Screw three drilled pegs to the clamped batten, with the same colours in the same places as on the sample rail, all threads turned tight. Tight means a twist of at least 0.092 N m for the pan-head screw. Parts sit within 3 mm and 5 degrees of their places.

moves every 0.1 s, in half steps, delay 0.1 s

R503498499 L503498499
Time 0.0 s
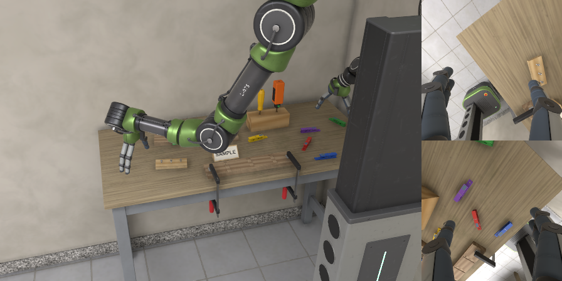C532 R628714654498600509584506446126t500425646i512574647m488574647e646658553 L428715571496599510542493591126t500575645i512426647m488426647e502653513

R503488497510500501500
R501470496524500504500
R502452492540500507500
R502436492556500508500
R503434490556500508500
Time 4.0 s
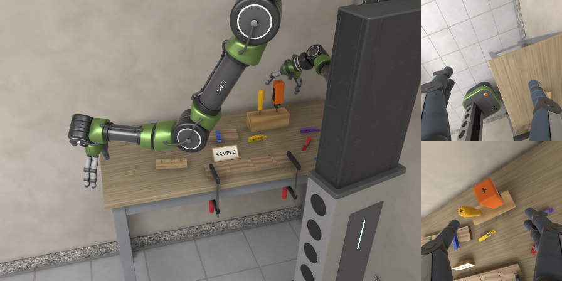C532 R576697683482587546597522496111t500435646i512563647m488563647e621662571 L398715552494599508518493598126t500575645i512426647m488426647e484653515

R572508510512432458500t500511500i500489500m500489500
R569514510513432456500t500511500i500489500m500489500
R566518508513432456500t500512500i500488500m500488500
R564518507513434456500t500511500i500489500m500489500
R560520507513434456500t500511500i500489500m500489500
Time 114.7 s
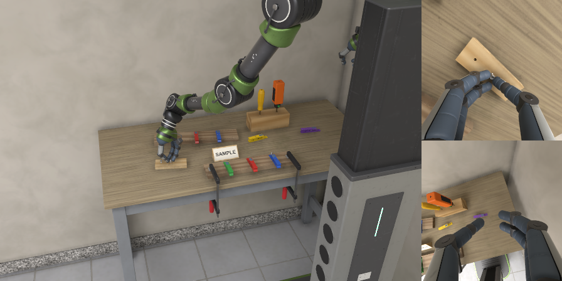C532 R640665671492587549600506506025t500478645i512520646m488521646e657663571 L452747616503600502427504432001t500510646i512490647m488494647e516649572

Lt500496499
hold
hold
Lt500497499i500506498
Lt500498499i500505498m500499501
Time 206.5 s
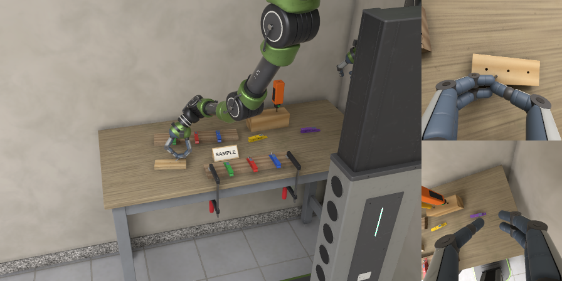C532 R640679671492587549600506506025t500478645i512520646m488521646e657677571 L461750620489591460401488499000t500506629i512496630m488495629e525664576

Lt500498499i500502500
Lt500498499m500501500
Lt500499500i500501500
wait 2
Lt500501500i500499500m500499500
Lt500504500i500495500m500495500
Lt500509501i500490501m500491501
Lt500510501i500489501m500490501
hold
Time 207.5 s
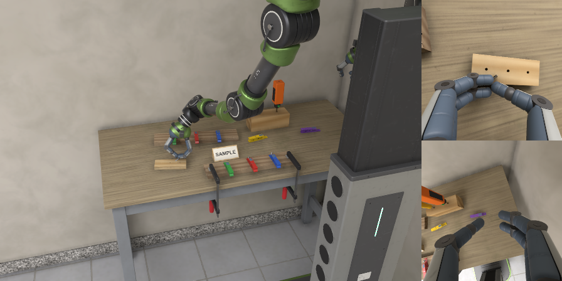C532 R640679671492587549600506506025t500478645i512520646m488521646e657677571 L461750620489591460401488499000t500509629i512492630m488492630e525664576

Li500496500
Lt500501500
hold
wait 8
L503500499503504499500
L503502499505508498500
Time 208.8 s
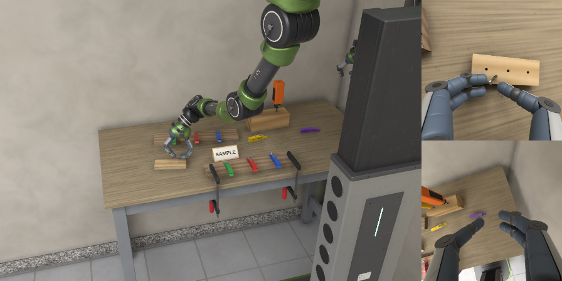C532 R640679671492587549600506506025t500478645i512520646m488521646e657677571 L461750620489591460401488499015t500517630i512485631m488484631e525664576

L503504499507510498500
L503504499507510498500
L503504499505508498500
L503504499505506498500
L501504498
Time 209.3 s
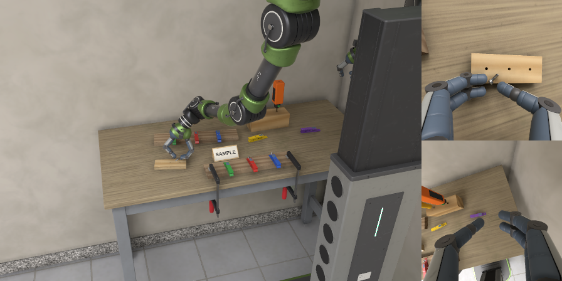C532 R640679671492587549600506506025t500478645i512520646m488521646e657677571 L461751620488593464401489504015t500517630i512485631m488484631e527666572

L501504498
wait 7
L501500496
hold
L501502496
L501502496
hold
L501502496
hold
hold
Lt500496501i500505500m500505500
hold
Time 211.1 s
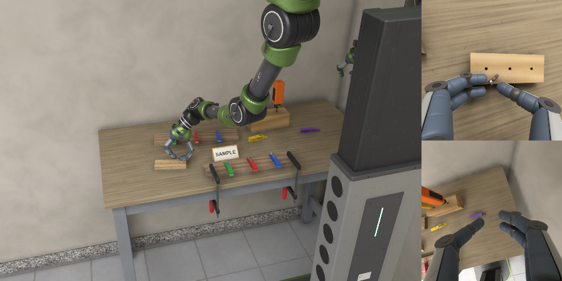C532 R640679671492587549600506506025t500478645i512520646m488521646e657677571 L461752620488593466401489506014t500516629i512485631m488484631e527667571

Lt500495500i500505500m500505500
Lt500495500i500505500m500505500
Lt500495500i500505500m500505500
Lt500495500i500505500m500505500
Lt500500501i500501499m500502499
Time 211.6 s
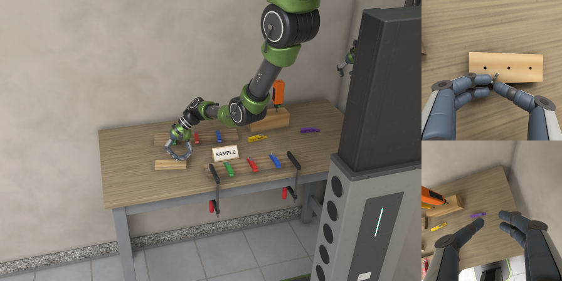C532 R640679671492587549600506506025t500478645i512520646m488521646e657677571 L461752620488593466401489506002t500511629i512491631m488491631e527667571

Lt500499499i500502498
Lt500498498i500503497m500501498
Li500503498
Lt500497499
Lt500498500i500503499m500501500
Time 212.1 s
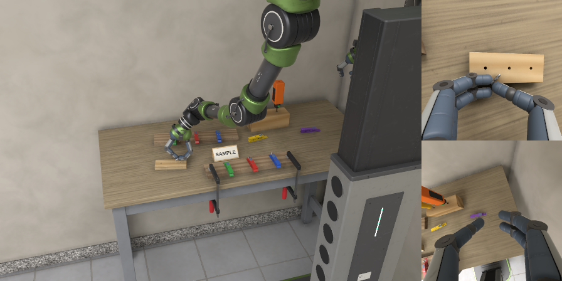C532 R640679671492587549600506506025t500478645i512520646m488521646e657677571 L461752620488593466401490505000t500509628i512492631m488494629e527667571

hold
Li500504498
hold
hold
L501498496
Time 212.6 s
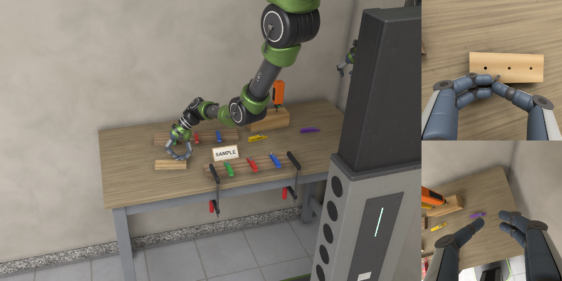C532 R640679671492587549600506506025t500478645i512520646m488521646e657677571 L461752620488593466401490505000t500508628i512492631m488495629e527667571

L501496496
L501494498
L501492498
L500488500
L501484498
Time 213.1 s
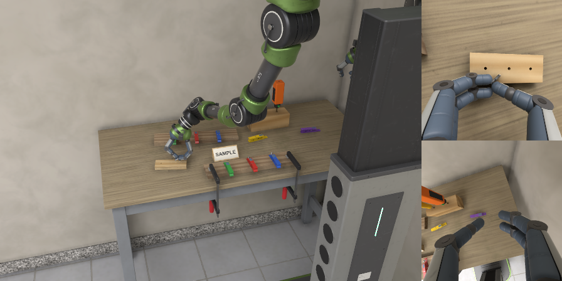C532 R640679671492587549600506506025t500478645i512520646m488521646e657677571 L461752620489593465401490505000t500508628i512492631m488495629e528667571

L501482498
L503484499
L503488499
hold
hold
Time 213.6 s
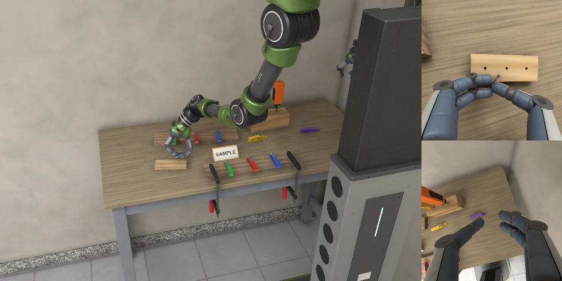C532 R640679671492587549600506506025t500478645i512520646m488521646e657677571 L461749620488593466401490505000t500508628i512492631m488495629e528668570

hold
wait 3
L501494498511494498500
L501490498522486498500
L501488496531480497500
L502488494534478495500
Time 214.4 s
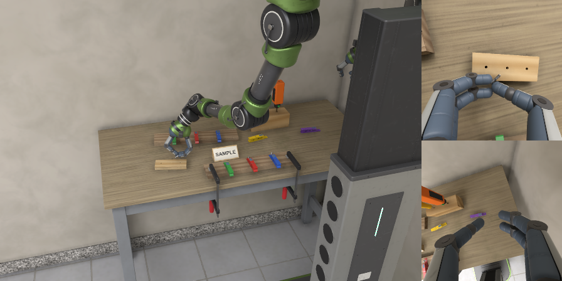C532 R640679671492587549600506506025t500478645i512520646m488521646e657677571 L461748620491596472400490500000t500508628i512492631m488495629e529669568

L502490494534478495500
L502490494534478495500
L501492496534478495500
L502492494534478495500
L502492494536478496500
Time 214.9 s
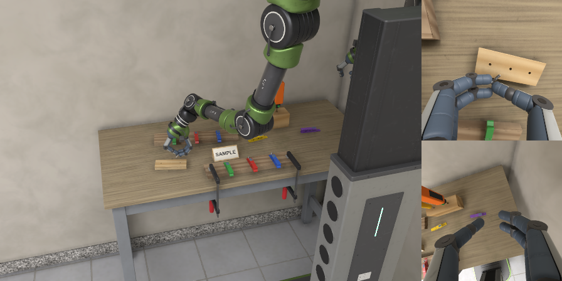C532 R640679671492587549600506506025t500478645i512520646m488521646e657677571 L462746620497600495402496482000t500508628i512492631m488495629e532672559

L502494494536478496500
L503494493536478496500
L502494494534478495500
L503496493534478495500
L503496493534478495500
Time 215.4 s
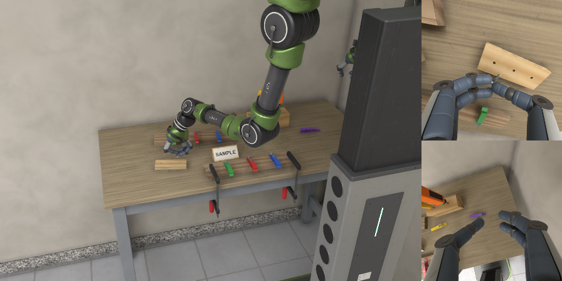C532 R640679671492587549600506506025t500478645i512520646m488521646e657677571 L462745620499598520406505467000t500508628i512492631m488495629e536675551

L501496492536478496500
L501496492536478496500
L501498492536478496500
L503500491534478495500
L503500491534478495500
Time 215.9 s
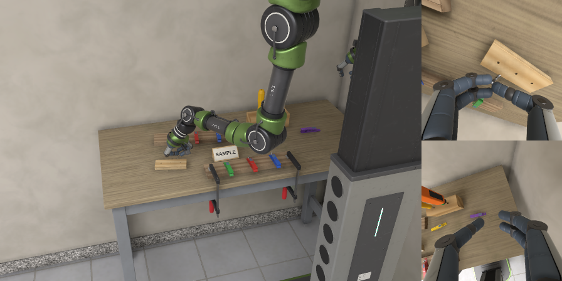C532 R640679671492587549600506506025t500478645i512520646m488521646e657677571 L462744619496590544413518455000t500508628i512492631m488495629e541676544

L503500491533478497500
L503500491535478498500
L503502491536478496500
L504502489536478496500
L504502489536478496500t500499500i500505497
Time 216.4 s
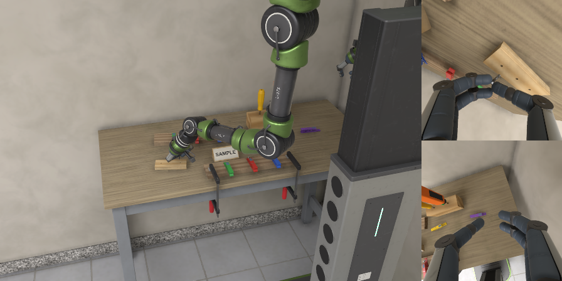C532 R640679671492587549600506506025t500478645i512520646m488521646e657677571 L463745618490577564421533448000t500508628i512492631m488495629e547677538

L504504489534478495500
L504506489534478495500
L504508489534478495500
L504508489533478497500
L505506493524484498500
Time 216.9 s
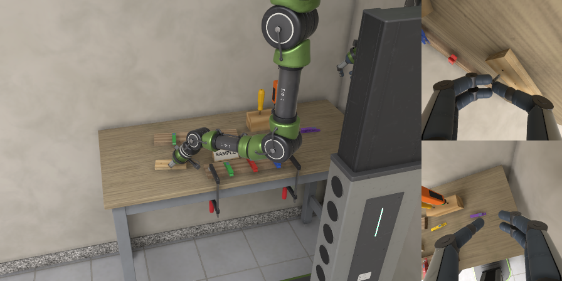C532 R640679671492587549600506506025t500478645i512520646m488521646e657677571 L463745616481559578431549446000t500509629i512492631m488495629e552677534

hold
L501500498
hold
hold
hold
hold
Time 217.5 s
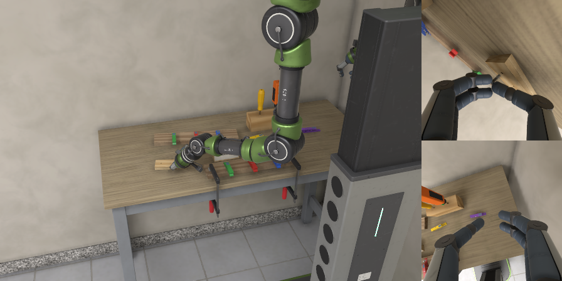C532 R640679671492587549600506506025t500478645i512520646m488521646e657677571 L463746616477553582434553447000t500509629i512492631m488495629e554677533

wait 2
L501500498
L499502497
L499504497
hold
L501502498
L501502498
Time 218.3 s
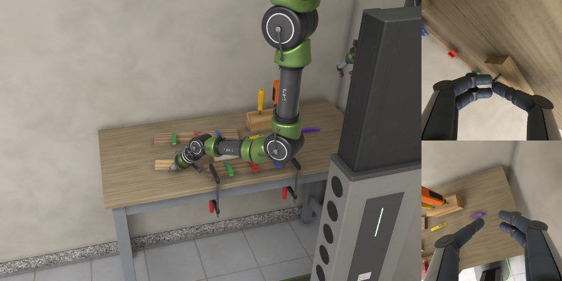C532 R640679671492587549600506506025t500478645i512520646m488521646e657677571 L463747616477553582434553447000t500509629i512492631m488495629e553677533

hold
L501502498
hold
hold
hold
hold
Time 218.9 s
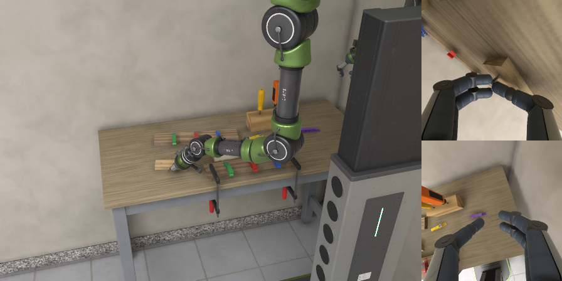C532 R640679671492587549600506506025t500478645i512520646m488521646e657677571 L463748616477553582434553447000t500509629i512492631m488495629e553677533

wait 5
L501500498501500498500
hold
L499502497
hold
hold
L501500498
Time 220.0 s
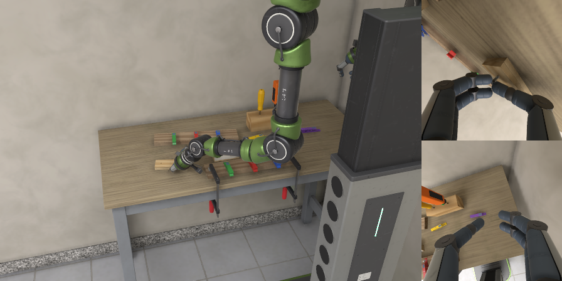C532 R640679671492587549600506506025t500478645i512520646m488521646e657677571 L463748616477553582435554447000t500509629i512492631m488495629e553677533

hold
hold
hold
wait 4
Lt500499500i500503498
L501500498t500500501i500501500
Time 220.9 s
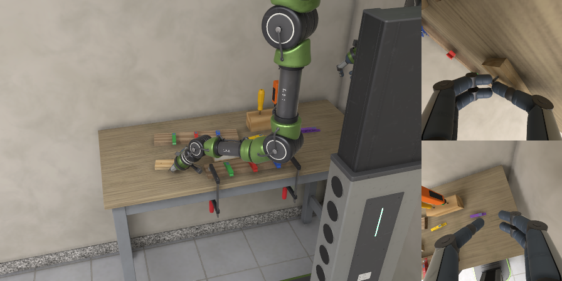C532 R640679671492587549600506506025t500478645i512520646m488521646e657677571 L463748616477553582435554447000t500509629i512492631m488495629e553677533

Lt500502500i500498500m500498500
Lt500503500i500497500m500497500
Lt500504499i500496499m500495500
Lt500505500i500495500m500493501
Li500496500
